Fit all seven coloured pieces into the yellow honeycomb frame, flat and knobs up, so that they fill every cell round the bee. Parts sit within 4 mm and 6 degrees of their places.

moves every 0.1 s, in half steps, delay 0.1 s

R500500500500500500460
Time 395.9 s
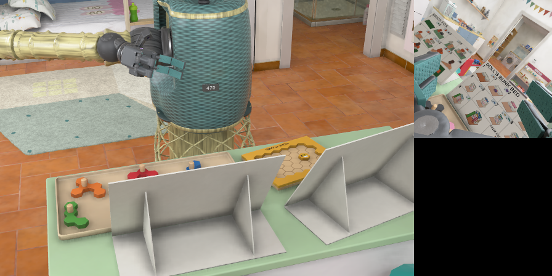C528 R469629590576506436441466427112e316638675

R496504488503504499460
R487508468510512499460
R477516447515520498460
R468520435518526497462
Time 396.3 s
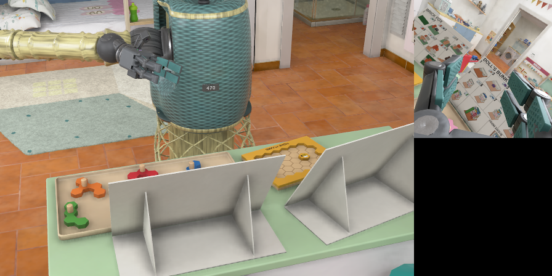C528 R467630585572509431436470429065e317637674

R461524430520530498500
R459526431521530497500
R458528435521530497500
R456530439521532497500
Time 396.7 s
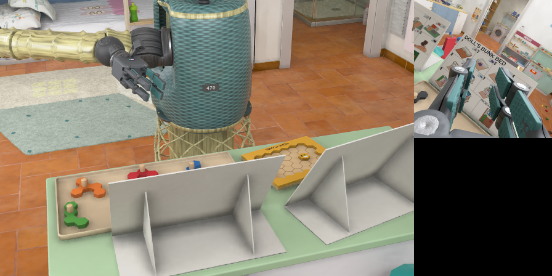C528 R458635570557519420422482440031e319634670

R455530440519532496500
R454530445519532496500
R452530448519534496500
R453532451519534496500
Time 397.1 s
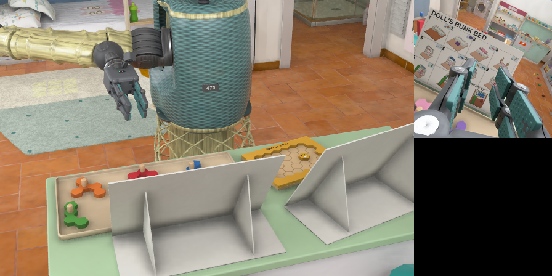C528 R448642557538530412409493458031e321631666

R454534457519532496500
R452536460518532495500
R453536463517534496500
R453536465517534496500
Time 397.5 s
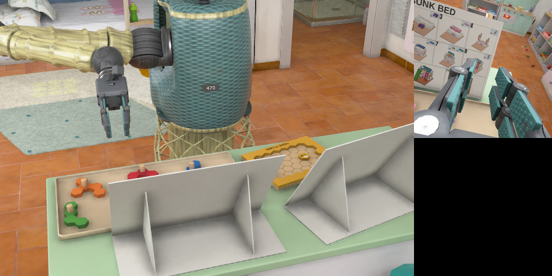C528 R437650548518541411402501481031e324628661

R454536471517534496500
R451536476517534496500
R452538479517534496500
R454538483517534496500
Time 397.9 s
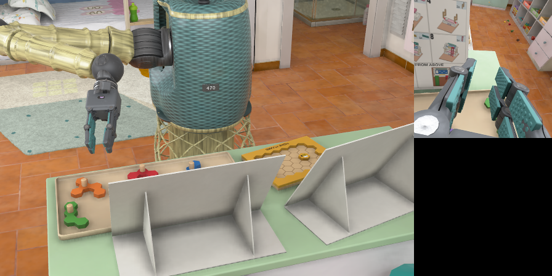C528 R427659541497552415400506507031e327625656

R456538487517534496500
R456538491515534498500e516496475
R457538494515534498500
R459540498515534498500
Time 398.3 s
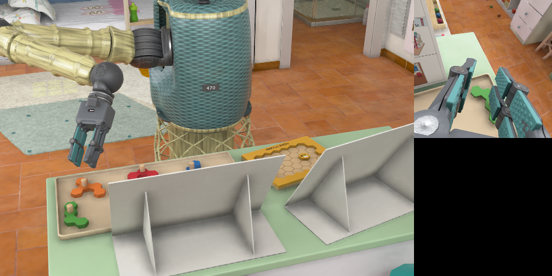C528 R417667538478563425406506532031e331623651

R461538501514534500500
R463538505514532500500
R467534507512530500500
R472526506509524501500
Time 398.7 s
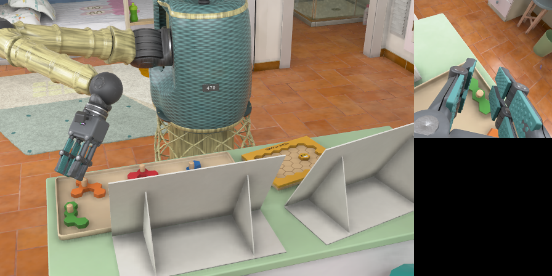C528 R408676539463571440416502555031e334622646

R485516505507516500500
hold
hold
hold
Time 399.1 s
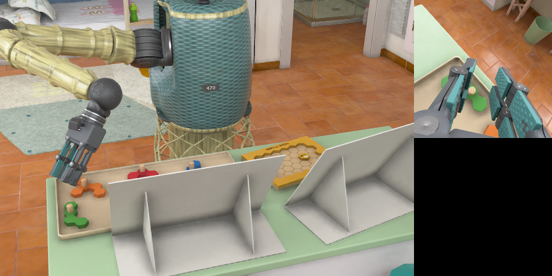C528 R405679539457573447422500563031e336621644

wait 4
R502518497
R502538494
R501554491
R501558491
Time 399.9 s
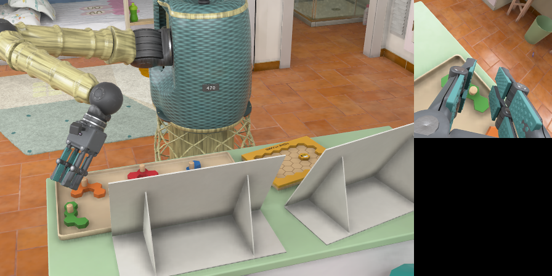C528 R405683538457573447422500563031e337622643

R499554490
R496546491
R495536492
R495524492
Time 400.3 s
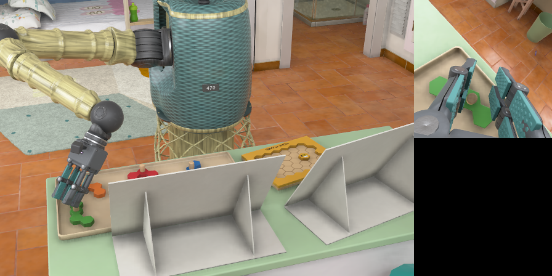C528 R404696536457573447422500563031e338625639

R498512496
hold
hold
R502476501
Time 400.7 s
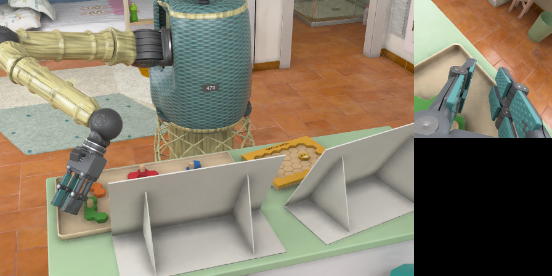C528 R404699535457573447422500563031e338627639

R507456504
R525452516
R546460525e514484490
R553478529
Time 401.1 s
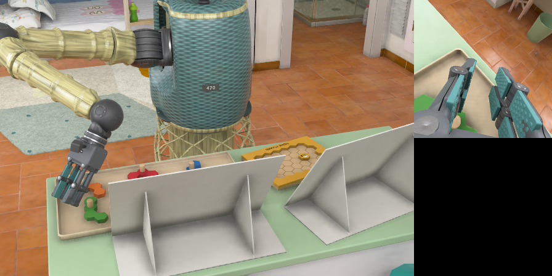C528 R406692537457573447422500563031e339624640

R548498528
R537510521
R525518513502500501500
R511512505
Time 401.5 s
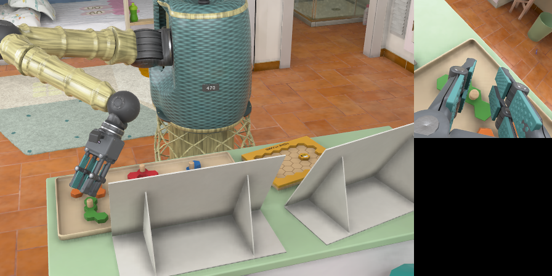C528 R416690542457573446422500563031e342622636

hold
hold
R498514496
R494528491
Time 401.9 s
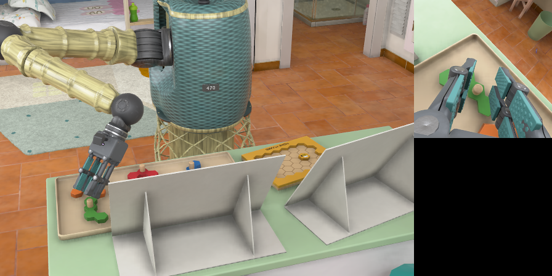C528 R417692543457573447422500563031e343622635

R493530488499498502500
R494524491
R498514496
hold
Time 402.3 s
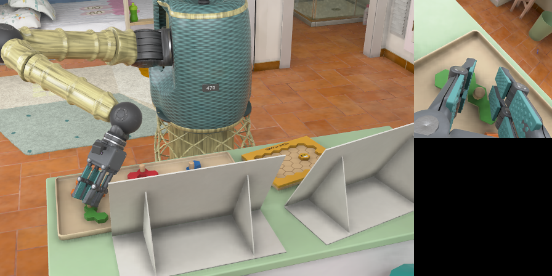C528 R416698541457572446422499562031e343624634

hold
hold
R502498501500500500483
hold
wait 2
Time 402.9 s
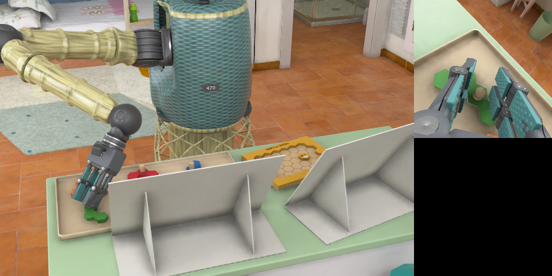C528 R416698541457572446422499562031e343624634

hold
hold
hold
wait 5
R502486501
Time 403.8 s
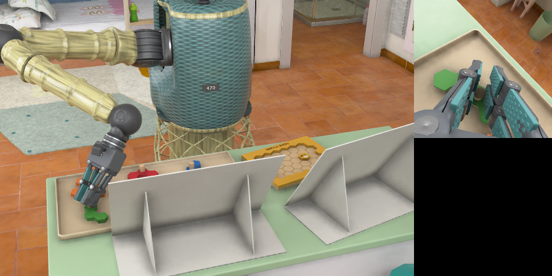C528 R416698541457572446422499562015e343624634

R502464501
R516448505500492500500
R536444514500476500500
R555452521500466500500
